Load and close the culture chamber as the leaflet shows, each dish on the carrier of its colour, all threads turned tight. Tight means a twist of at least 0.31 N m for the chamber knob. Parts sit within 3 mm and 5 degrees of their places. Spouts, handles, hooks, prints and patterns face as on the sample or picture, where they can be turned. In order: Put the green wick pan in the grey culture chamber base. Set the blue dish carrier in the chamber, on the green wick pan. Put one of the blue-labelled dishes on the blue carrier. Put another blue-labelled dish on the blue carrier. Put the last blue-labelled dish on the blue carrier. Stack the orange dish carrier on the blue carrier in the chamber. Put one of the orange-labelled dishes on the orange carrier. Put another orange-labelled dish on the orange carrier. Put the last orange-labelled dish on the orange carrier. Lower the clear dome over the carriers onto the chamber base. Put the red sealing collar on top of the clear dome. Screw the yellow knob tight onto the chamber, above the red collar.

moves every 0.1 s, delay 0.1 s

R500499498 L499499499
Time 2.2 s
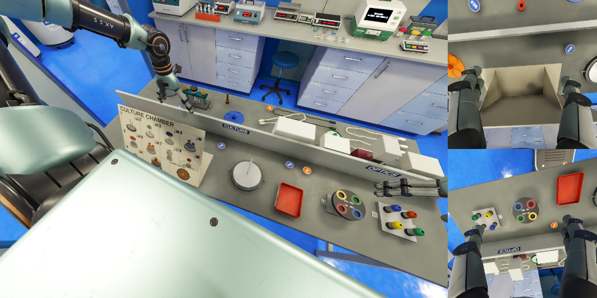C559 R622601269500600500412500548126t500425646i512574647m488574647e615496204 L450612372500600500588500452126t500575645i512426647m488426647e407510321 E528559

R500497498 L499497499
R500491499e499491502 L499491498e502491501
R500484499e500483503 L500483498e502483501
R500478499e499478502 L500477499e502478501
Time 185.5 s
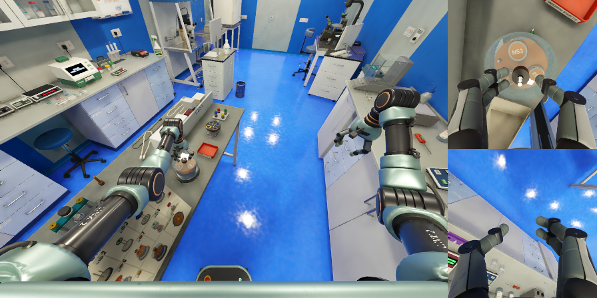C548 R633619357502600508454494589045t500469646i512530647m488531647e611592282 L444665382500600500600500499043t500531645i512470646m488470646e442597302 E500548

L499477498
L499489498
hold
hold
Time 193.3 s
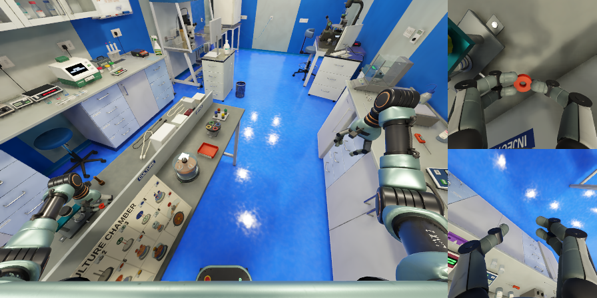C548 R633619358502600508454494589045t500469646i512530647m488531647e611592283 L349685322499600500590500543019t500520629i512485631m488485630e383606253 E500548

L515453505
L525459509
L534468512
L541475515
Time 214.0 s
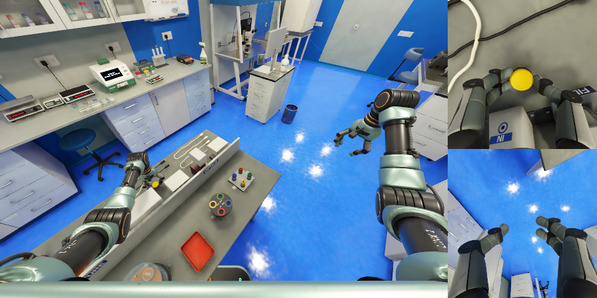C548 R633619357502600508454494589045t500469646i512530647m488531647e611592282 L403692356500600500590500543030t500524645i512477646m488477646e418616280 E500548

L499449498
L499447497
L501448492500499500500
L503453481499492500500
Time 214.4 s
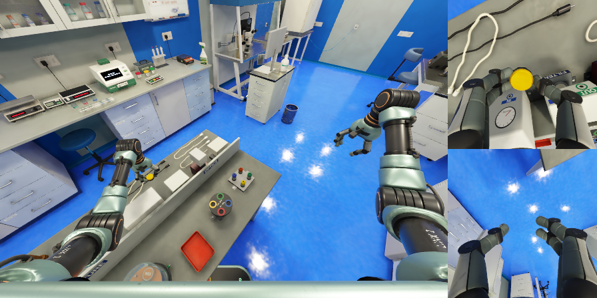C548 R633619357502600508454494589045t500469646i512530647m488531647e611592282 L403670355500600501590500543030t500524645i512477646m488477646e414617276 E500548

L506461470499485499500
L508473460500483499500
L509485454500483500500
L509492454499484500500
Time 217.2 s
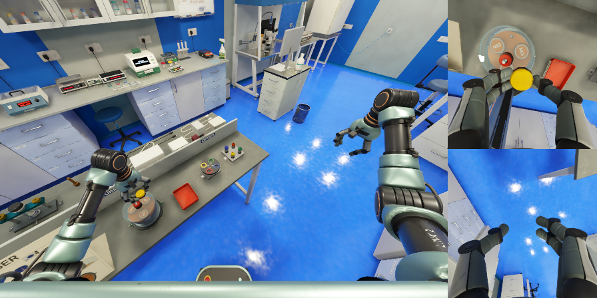C548 R632619358502600508454493589045t500469646i512530647m488531647e609593286 L410653324500600500563500578030t500524645i512477646m488477646e396620252 E500548

B492495503
hold
hold
hold
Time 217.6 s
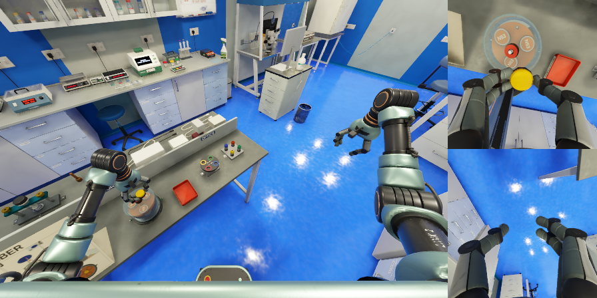C548 R632619358502600508454494589045t500469646i512530647m488531647e610592284 L410653324500600500563500578030t500524645i512477646m488477646e397620249 E500548

hold
hold
hold
hold
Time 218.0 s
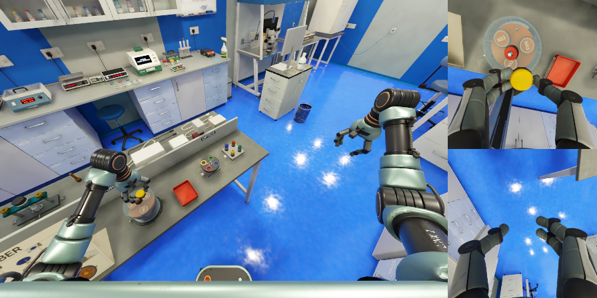C548 R633619357502600508454494589045t500469646i512530647m488531647e611592283 L410653323500600500563500578030t500524645i512477646m488477646e397619248 E500548

hold
hold
L496502501
L495503501
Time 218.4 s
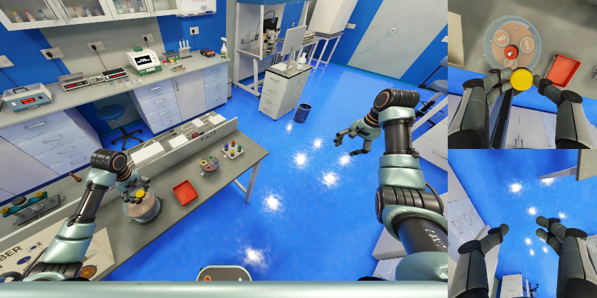C548 R633619358502600508454494589045t500469646i512530647m488531647e611592283 L410653323500600500563500578030t500524645i512477646m488477646e398619248 E500548

L496502499
hold
R500499498
hold
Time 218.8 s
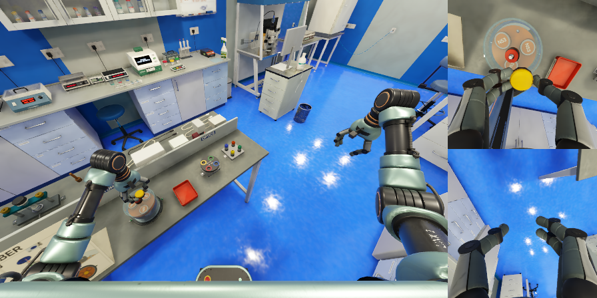C548 R633619358502600508454494589045t500469646i512530647m488531647e611592283 L409654324500600500563500578030t500524645i512477646m488477646e397619248 E500548

hold
hold
L500499499
hold
L500499499
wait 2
L490499499
L480500498
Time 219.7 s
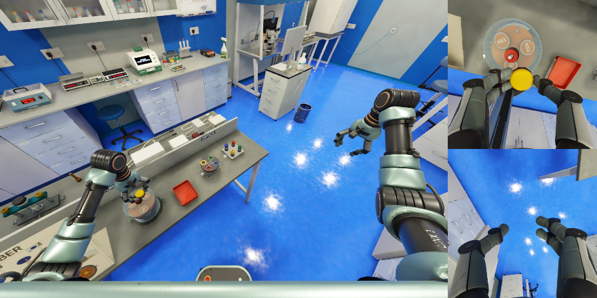C548 R633619358502600508454494589045t500469646i512530647m488531647e611592283 L409654324500600500563500578030t500524645i512477646m488477646e397619248 E500548

L478502497
L482505498
L489508498
L496509498
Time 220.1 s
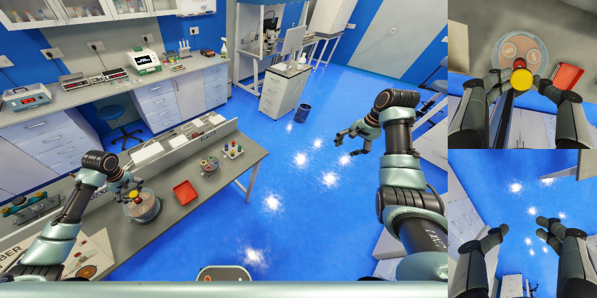C548 R633619358502600508454494589045t500469646i512530647m488531647e611592283 L401656324500600500563500578030t500524645i512477646m488477646e390614247 E500548

L500505499
hold
hold
hold
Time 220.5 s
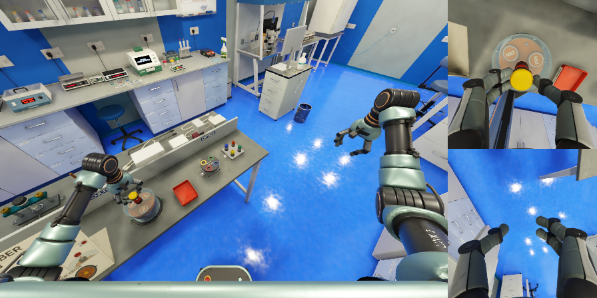C548 R633619358502600508454494589045t500469646i512530647m488531647e611592283 L400658324500600500563500578030t500524645i512477646m488477646e390614246 E500548

hold
L499501498
L500503498
L500504499
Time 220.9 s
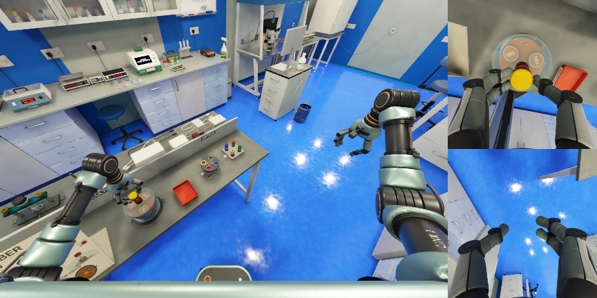C548 R633619358502600508454494589045t500469646i512530647m488531647e611592283 L400659323500600500563500578030t500524645i512477646m488477646e390615246 E500548

L500504499
L500503499
L500504499
L500504499
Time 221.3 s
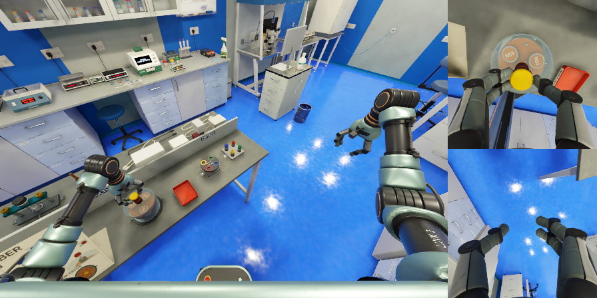C548 R633619358502600508454494589045t500469646i512530647m488531647e611592283 L400661324500600500563500578030t500524645i512477646m488477646e391615245 E500548

L500503499
L500499499
hold
hold
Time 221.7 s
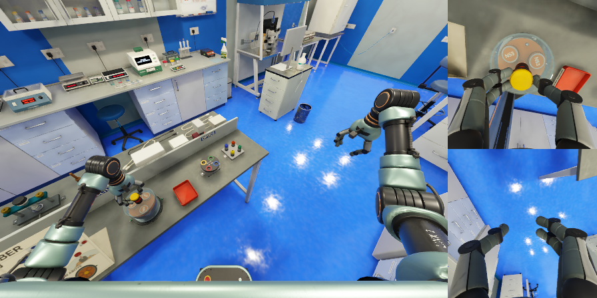C548 R633619358502600508454494589045t500469646i512530647m488531647e611592283 L400662324500600500563500578030t500524645i512477646m488477646e392616245 E500548

hold
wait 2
L499499499500502500500
L500500499500515500500
L500500499500530500500
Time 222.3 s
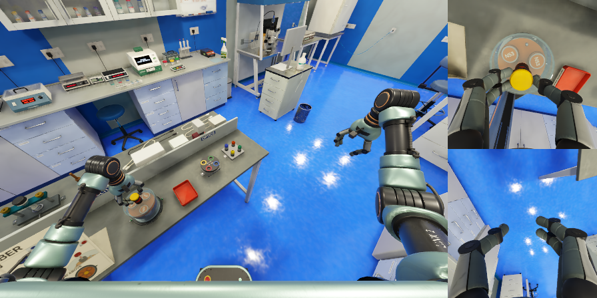C548 R633619358502600508454494589045t500469646i512530647m488531647e611592283 L400662324500600500564500577030t500524645i512477646m488477646e392616245 E500548

L500500499500537500500
L500500498500538500500
L500500498500539500500
L500500498500539499500
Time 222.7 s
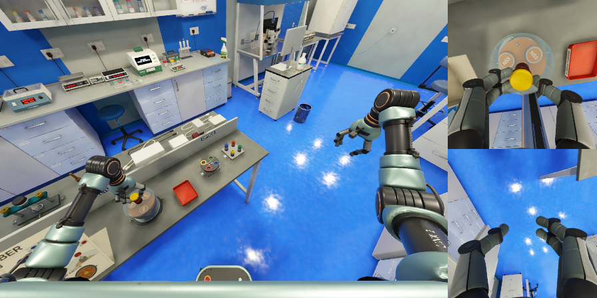C548 R633619358502600508454494589045t500469646i512530647m488531647e611592283 L400662323499600500593501536030t500524645i512477646m488477646e392616245 E500548

L500500498500539499500
L500500498500539500500
L501500498500538500500
L501500498500539500500
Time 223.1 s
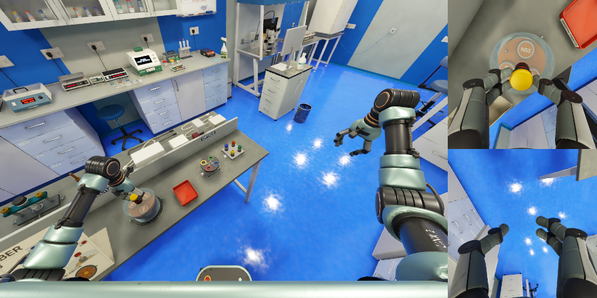C548 R633619358502600508454494589045t500469646i512530647m488531647e611592283 L400662323500600500598500478030t500524645i512477646m488477646e392616245 E500548

L500500498500539499500
L500500498500538499500
L500500498500538500500
L500500498500539500500
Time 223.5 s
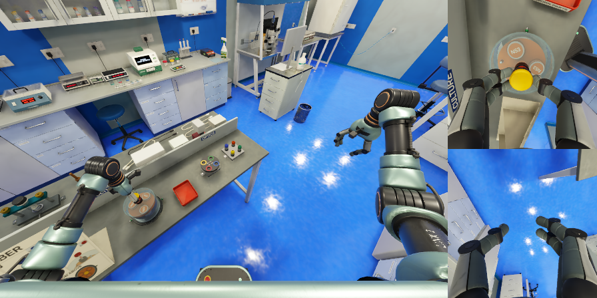C548 R633619358502600508454494589045t500469646i512530647m488531647e611592283 L400662323500600500570500428030t500523645i512477646m488477646e391615244 E500548

L500500498500539500500
L500499498500539500500
L500500498500539500500
L500500498500539500500
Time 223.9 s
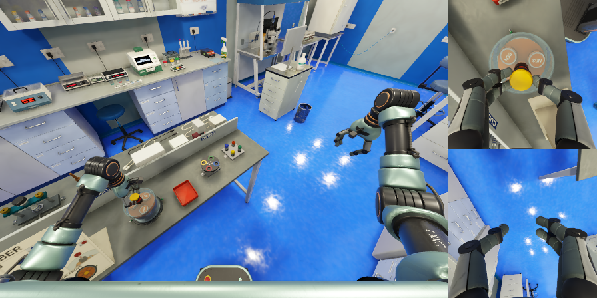C548 R633619358502600508454494589045t500469646i512530647m488531647e611592283 L400662323500600500518500402030t500523645i512477646m488477646e391615244 E500548

L500500498500538500500
L500500498499539500500
L499500498499539500500
L499500498500539500500
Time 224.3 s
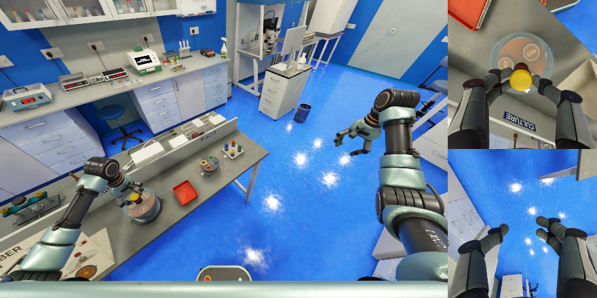C548 R633619357502600508454494589045t500469646i512530647m488531647e611592283 L400662323500600500461500408030t500523645i512477646m488477646e391615244 E500548

L500500498500539500500
L499500498500539500500
L499500498499539500500
L499500498499539500500
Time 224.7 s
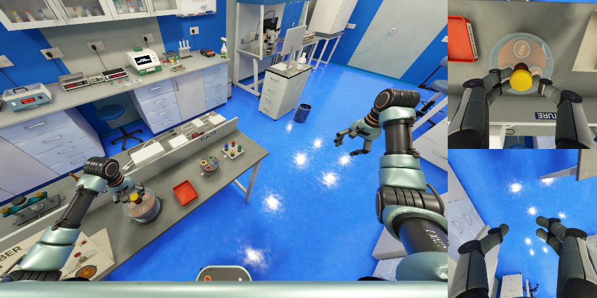C548 R633619357502600508454494589045t500469646i512530647m488531647e611592282 L399662323500600501416500445030t500523645i512477646m488477646e390615244 E500548

L499500498500539500500
L499500498500538500500
L499499498500538500500
L499500498500538500500
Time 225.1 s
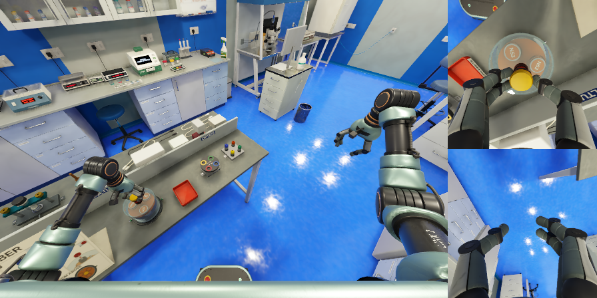C548 R633619357502600508454494589045t500469646i512530647m488531647e611592282 L399662323500600500400500501030t500524645i512477646m488477646e390615244 E500548

L499500499500538501500
L499499499500539501500
L499500499500539500500
L499500499500539500500
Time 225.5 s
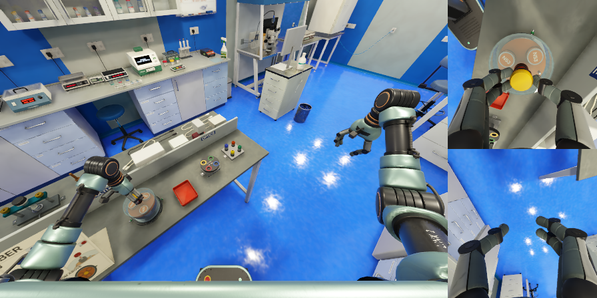C548 R633619357502600508454494589045t500469646i512530647m488531647e611592282 L399662323500600500417500556030t500524645i512477646m488477646e391615244 E500548

L499500499500538500500
L500500499500539500500
L500500499500540500500
L500500499500536500500
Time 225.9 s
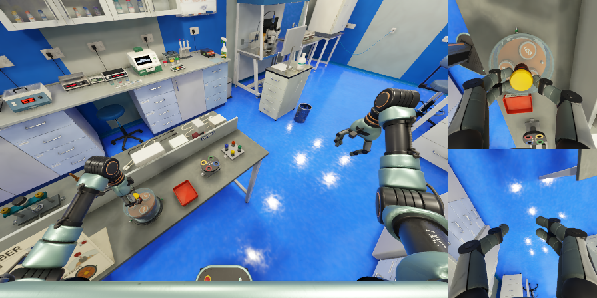C548 R633619357502600508454494589045t500469646i512530647m488531647e611592283 L399662323500600500461500592029t500524645i512477646m488477646e391615245 E500548

L499500498501521500500
hold
L499500499500501500500
hold
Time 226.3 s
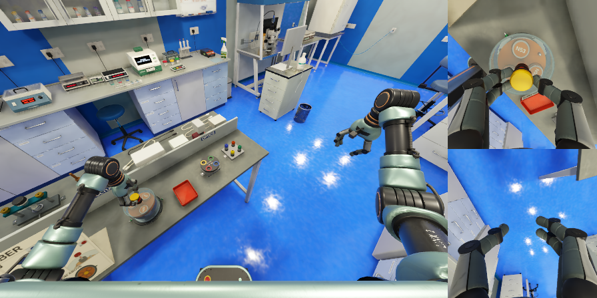C548 R633619358502600508454494589045t500469646i512530647m488531647e611592283 L399662323500600500494500600029t500524645i512477646m488477646e391615245 E500548

hold
Lt500493498i500506498m500505499
Lt500498500i500502500m500501500
L499498499500499500500t500501500i500499500m500499500
L500497499500495500500t500502500i500498500m500498500
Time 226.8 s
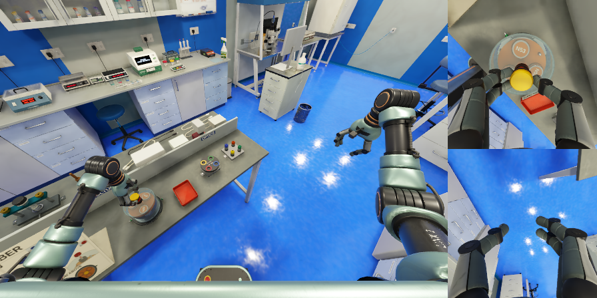C548 R633619358502600508454494589045t500469646i512530647m488531647e610592283 L399662324500600500494500600031t500524645i512477646m488477646e391616245 E500548

L500498499500477500500t500503500i500497500m500497500
L499498499501456500500t500504500i500495500m500496500
L499499499501446500500t500506500i500493500m500494500
L499499498500446500500i500495500
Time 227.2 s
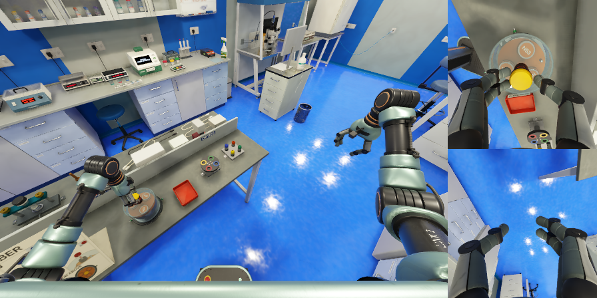C548 R633619358502600508454494589045t500469646i512530647m488531647e611592283 L399661324500600500450500587038t500528645i512473647m488473646e391615245 E500548

L499499498500446500500
L499499498500445500500
L499499498500446500500
L499499497500445500500
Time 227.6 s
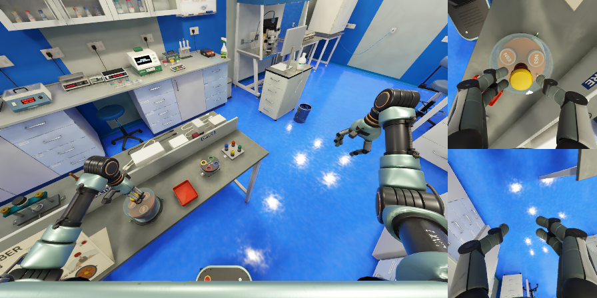C548 R633619358502600508454494589045t500469646i512530647m488531647e611592283 L399662323500600500403500524046t500532645i512469647m488469646e391615245 E500548

L500499497500444500500
L500499498500444500500
L501499498500445500500
L501499498500445500500
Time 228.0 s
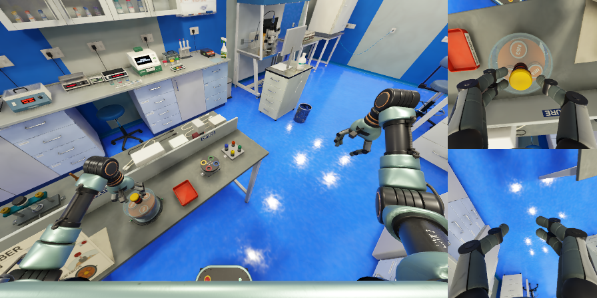C548 R633619358502600508454494589045t500469646i512530647m488531647e611592283 L399661323500600500417500444046t500532645i512469647m488469646e390615244 E500548

L501499498501444500500
L501500498501445500500
L500500498500444500500
L501499499500445500500
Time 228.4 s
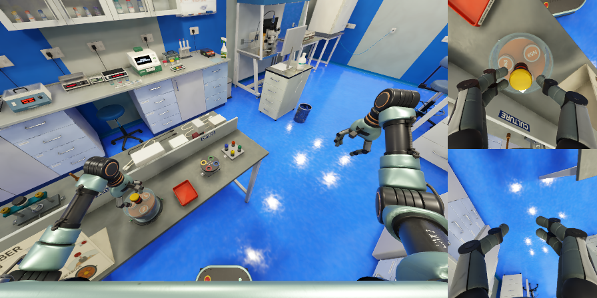C548 R633619358502600508454494589045t500469646i512530647m488531647e611592283 L400662322500600500486500401046t500532645i512469647m488469646e390615244 E500548

L501499499500445500500
L501499499500445500500
L501499500500444500500
L500499500501445500500
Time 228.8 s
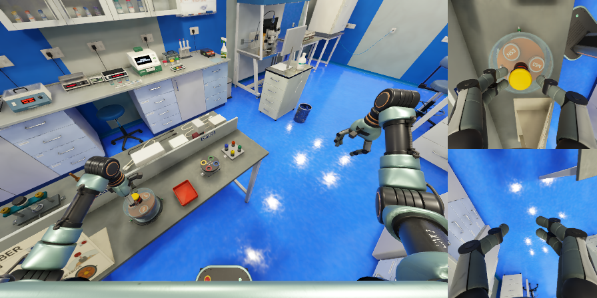C548 R633619358502600508454494589045t500469646i512530647m488531647e611592283 L400661323500600500563500423046t500532645i512469647m488469646e391615244 E500548

L500499500501445500500
L500499499500444500500
L500499500500444500500
L500500500500446500500
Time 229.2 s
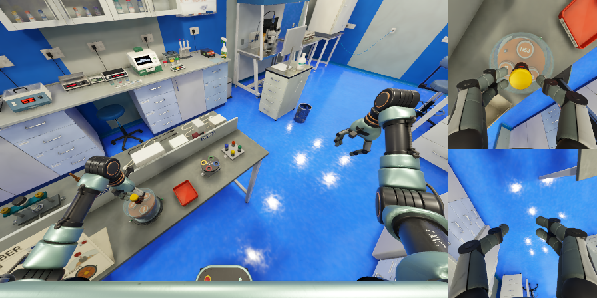C548 R633619358502600508454494589045t500469646i512530647m488531647e611592283 L400661323500600500600500496046t500532645i512469647m488469646e391616245 E500548

L499500500500445500500
L499499500500445500500
L499499500501445500500
L499499499501449500500t500497500i500504500m500504500
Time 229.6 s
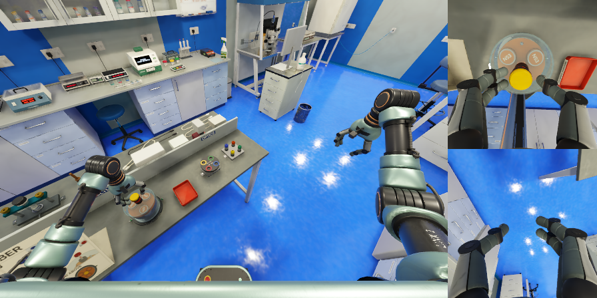C548 R633619358502600508454494589045t500469646i512530647m488531647e611592283 L400661324500600500571500571046t500532645i512469647m488469646e392616245 E500548

L499499498500469500500t500489500i500512500m500512500
L499499499500489500500t500489500i500512500
L500499499500497500500t500489500i500511500m500511500
Lt500500499i500501499m500501499
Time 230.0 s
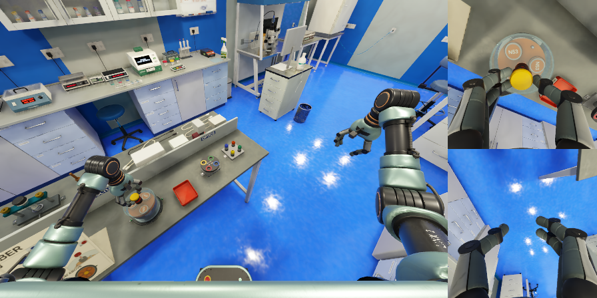C548 R633619358502600508454494589045t500469646i512530647m488531647e611592283 L400661324500600500538500592031t500524646i512476647m488476647e391616245 E500548

Lt500496498i500504498m500504498
Lt500492496i500507497m500506497
hold
Lt500490498i500509498m500509498
L500499499500504500500t500491498
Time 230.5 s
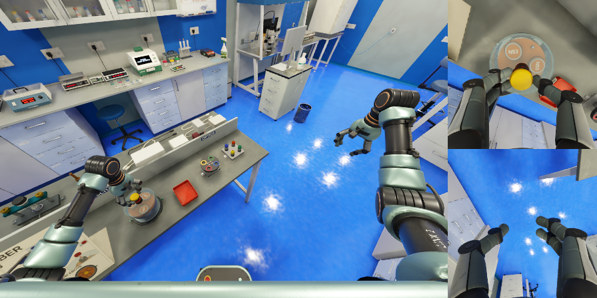C548 R633619358502600508454494589045t500469646i512530647m488531647e611592283 L400662324500600500538500593030t500524645i512476647m488476646e392616245 E500548

L501499499500523500500
L501499499500543500500t500491497
L501499499500553500500
L501499499500555500500
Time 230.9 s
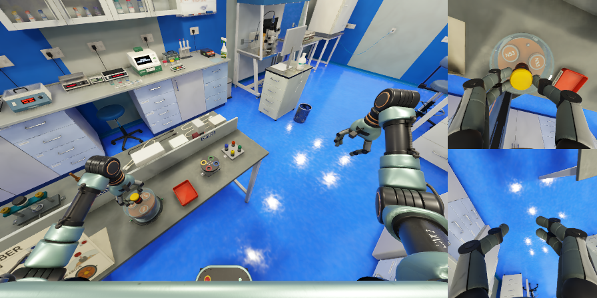C548 R633619358502600508454494589045t500469646i512530647m488531647e611592283 L400662324500600500566500575030t500523645i512476647m488477647e392616245 E500548

L501499498500556500500
L501499498500555500500
L501499498500555500500
L501499498500556500500
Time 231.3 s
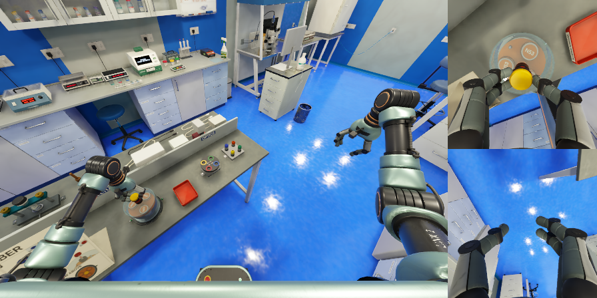C548 R633619358502600508454494589045t500469646i512530647m488531647e611592283 L400662323500600500600500502030t500523645i512476647m488476647e392616245 E500548

L501499498500556500500
L501499498500555499500
L501499498500555499500
L500499498500554500500
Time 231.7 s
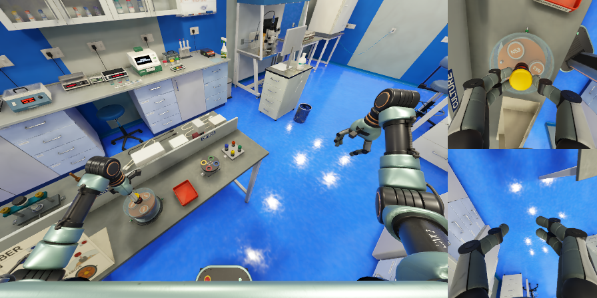C548 R633619358502600508454494589045t500469646i512530647m488531647e611592283 L400662323500600500567500426030t500523645i512476647m488476647e392616244 E500548

L500499498500555500500
L500499498500556500500
L500499498500556500500
L500499498500556500500
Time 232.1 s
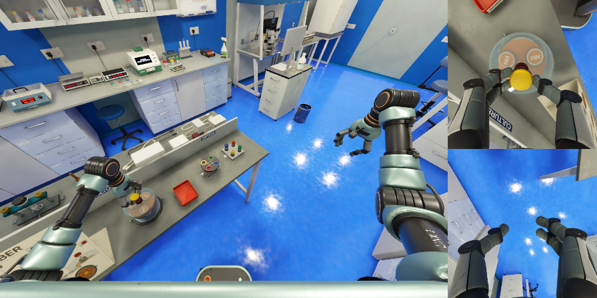C548 R633619358502600508454494589045t500469646i512530647m488531647e611592283 L400662323500600500492500400030t500523645i512477647m488476647e391615244 E500548

L500499498500555500500
L500499498500556500500
L500499499500556500500
L500499499499555500500
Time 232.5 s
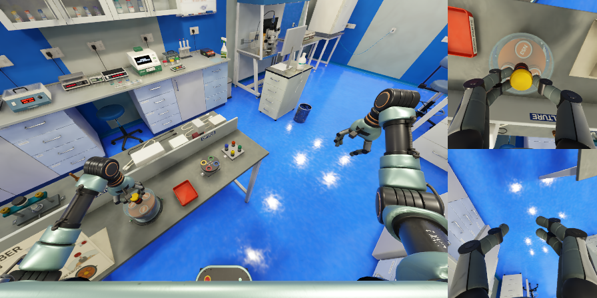C548 R633619357502600508454494589045t500469646i512530647m488531647e611592282 L400662323500600500420500440030t500524645i512477647m488477647e391615244 E500548

L500499499500556500500
L500499499500554500500
L500499499500556500500
L500499499500556500500
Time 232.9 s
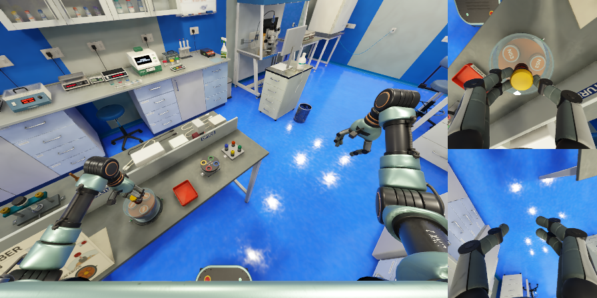C548 R633619357502600508454494589045t500469646i512530647m488531647e611592282 L399662323500600500401500517030t500524645i512477647m488477647e391615244 E500548

L500499499500556500500
L500499499500555500500
L501499500500556500500
L501499500500551500500
